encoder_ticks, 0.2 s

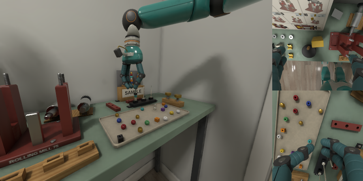R joints 133 82 -100 111 107 -79 34, 488 -251 897, 0 0 -100, 94 33 0, 13, tips 0 -16 145, 12 14 146, -12 15 147. L joints 151 73 -97 89 -60 100 -43, 509 225 1079, 0 0 -100, 0 -100 0, 126, tips 0 75 145, 12 -74 147, -12 -74 147. Torso joints 366. Base. Head -34 10. Camera 170 -52 944, 81 -55 -18, -56 -83 0
3556,2981,913,3310,3260,1145,2430,13,0,-16,145,12,14,146,-12,15,147,3766,2882,945,3066,1371,3191,1558,126,0,75,145,12,-74,147,-12,-74,147,366,0,0,2048,1658,2167

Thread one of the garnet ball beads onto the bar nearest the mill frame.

3567,2966,904,3398,3252,1177,2592,13,0,-16,145,12,14,146,-12,15,147,3766,2882,945,3066,1370,3190,1557,126,0,75,145,12,-74,147,-12,-74,147,366,0,0,2048,1658,2167
